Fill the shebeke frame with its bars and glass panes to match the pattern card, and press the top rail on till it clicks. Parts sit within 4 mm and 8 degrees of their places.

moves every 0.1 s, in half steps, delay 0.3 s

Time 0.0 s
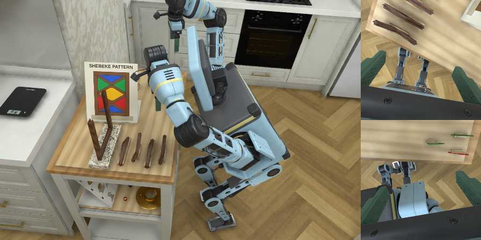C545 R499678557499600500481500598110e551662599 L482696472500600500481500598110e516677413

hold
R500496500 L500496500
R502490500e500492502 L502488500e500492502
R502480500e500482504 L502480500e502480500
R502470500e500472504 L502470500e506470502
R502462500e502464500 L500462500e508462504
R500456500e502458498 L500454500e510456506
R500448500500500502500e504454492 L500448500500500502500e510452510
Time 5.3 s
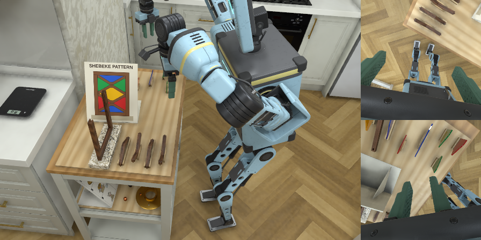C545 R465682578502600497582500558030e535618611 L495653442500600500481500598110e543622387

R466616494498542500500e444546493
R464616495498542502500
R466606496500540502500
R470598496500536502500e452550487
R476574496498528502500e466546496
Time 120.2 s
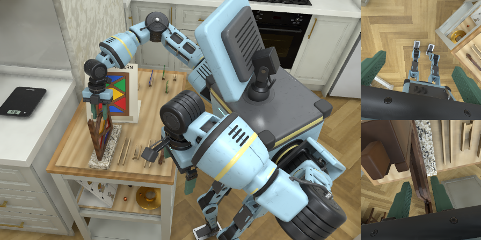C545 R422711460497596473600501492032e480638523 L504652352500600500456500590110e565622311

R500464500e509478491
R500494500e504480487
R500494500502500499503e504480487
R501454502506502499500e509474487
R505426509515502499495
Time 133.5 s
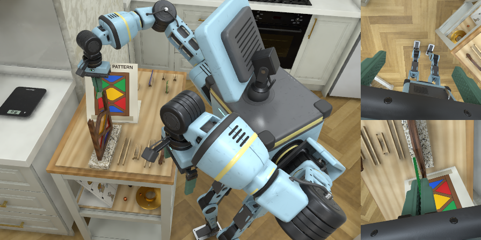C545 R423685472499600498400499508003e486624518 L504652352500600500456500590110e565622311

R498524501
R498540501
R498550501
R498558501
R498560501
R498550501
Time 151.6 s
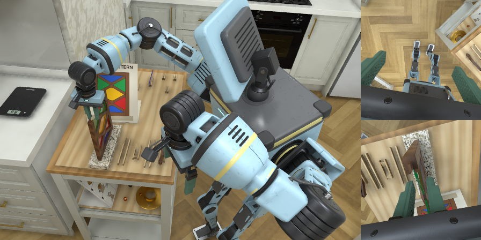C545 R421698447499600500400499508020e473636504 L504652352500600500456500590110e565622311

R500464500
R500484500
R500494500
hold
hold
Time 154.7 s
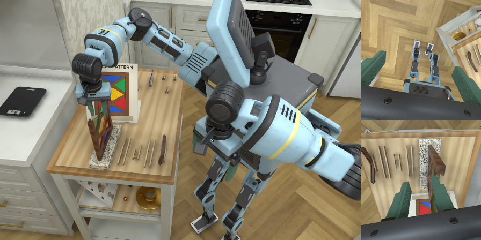C545 R433683438499600505401499488034e463628507 L526652360500600500435500576110e596622336

R578564547512512497500
R578562547512512497500
R572558542510512498500
R563552538510510500500e493514508
R547540529508508498500e495510503
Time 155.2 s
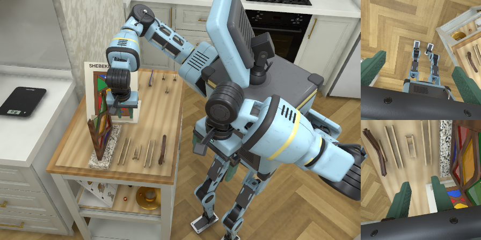C545 R455701451499599517400499499034e464629517 L526652360500600500434500576110e596622336

R532526518504504499500e496508501
R516512509502502500500e498504500
hold
hold
hold
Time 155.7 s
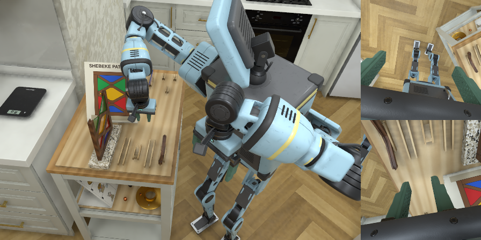C545 R470713460501597524400499508034e463632519 L526653360500600500434500576110e596622336

R510516498
R522536497500500498500
R536554496
R544566495
R549574491500500500500
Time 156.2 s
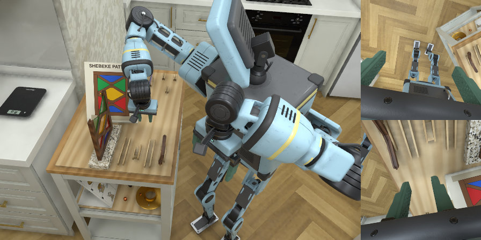C545 R471715460502597525400500508034e463632518 L526652360500600500434500576110e596622336

R550578493e472536438
R548576494e470554445 Le500500500
R542572495e473560451
R530564496e477564462
R516556499e483550477
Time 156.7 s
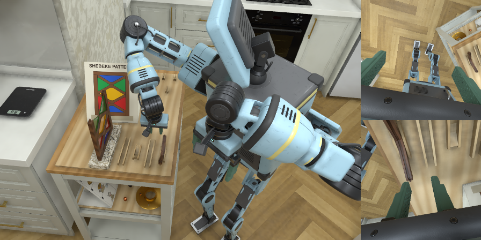C545 R482731459502597525400500508034e458637504 L526652360500600500434500576110e596622336

R506550501e489538480
R502542500500500500500e493526479
R500532500e495524487
R500522500e496516493
R500512500
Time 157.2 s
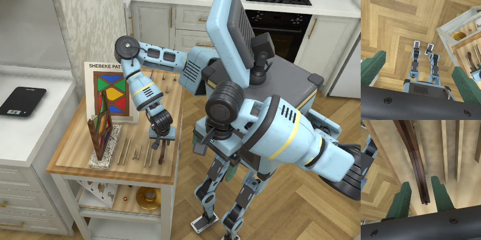C545 R490751458503597525400501508034e452651494 L526652360500600500435500576110e596622336

hold
hold
R500500500500500500466
hold
hold
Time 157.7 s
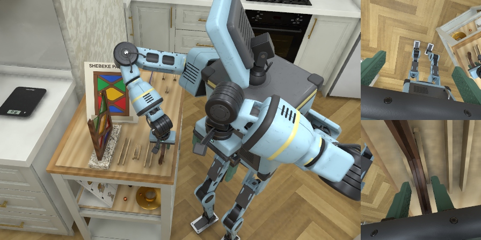C545 R491756458503597525400501508034e451655491 L526652360500600500434500576110e596622336

hold
hold
hold
R500484500
R500464500
R500442500
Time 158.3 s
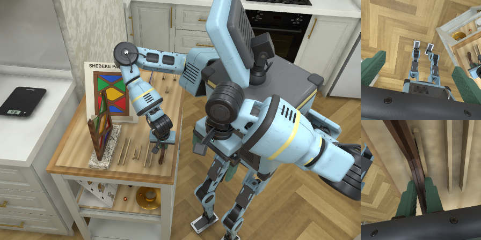C545 R491756458503597525400501508015e451655491 L526652360500600500434500576110e596622336

R500428500500504500500
R489416498500520500500
R479412496502538500500e518462566
R472424496502550500500e515480568
R471440496502558500500
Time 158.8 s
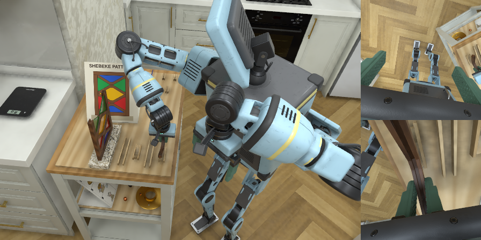C545 R490742458503597524401501511015e453647497 L526652360500600500434500576110e596622336

R468450493500562500500
R466452493500562500500
R466452493500560500500
R468450493502560500500
R468452493502560500500
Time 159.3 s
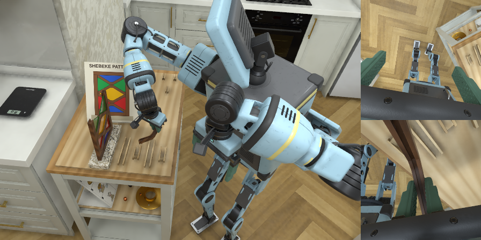C545 R482723456516597520419501559015e458640514 L526652360500600500434500576110e596622336

R466452493500560500500
R465452491500560500500e513500530
R466452493502560500500e510504527
R466452493500562500500e513498524
R465452491500560502500e515490521
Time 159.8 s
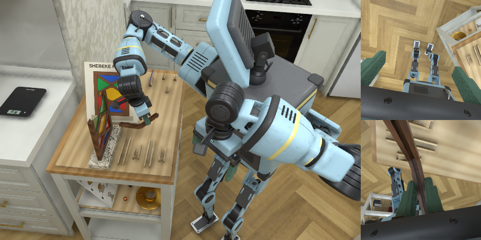C545 R474711455524597509460501592015e462639525 L526652360500600500434500576110e596622336

R465452491500560502500e514490515
R463452492500560500500e514490515
R461454492500560500500e512488510
R461452492500562500500e512488510
R461452492500560500500
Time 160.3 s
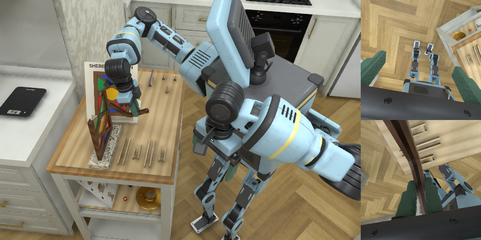C545 R464697452525597494518501598015e466638531 L526652360500600500434500576110e596622336

R461454492502560500500
R459458492502560502500
R458460493500560502500
R456464493500560500500
R452468494500562500500
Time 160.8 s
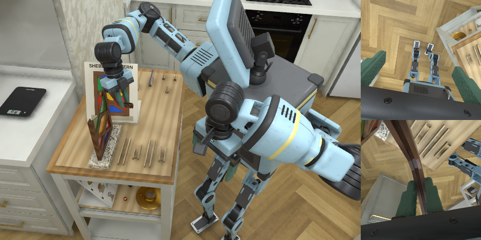C545 R453684450519596481570500572015e469633533 L526652360500600500434500576110e596622336

R448474495500562502500
R447478493500558502500
R454488494500550500500e503486485
R464496495500538500500
R480500500500520500500
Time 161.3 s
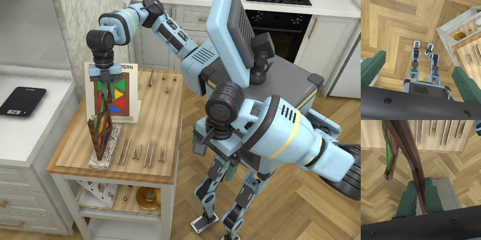C545 R440674449505596474598500521015e473627532 L526652360500600500434500576110e596622336

hold
R500498500500500502500
hold
R500504500
R489520504502500500500
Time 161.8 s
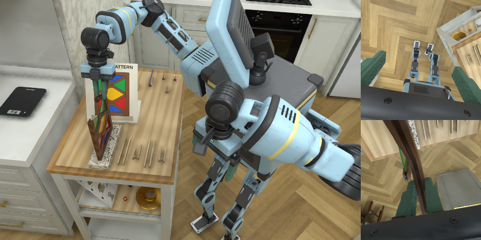C545 R432672448498596473600500492015e473624529 L526652360500600500434500576110e596622336

R475540509506500501500
R463560516508500500500
R457572519508500500500
R465570516508500500500
R476560511
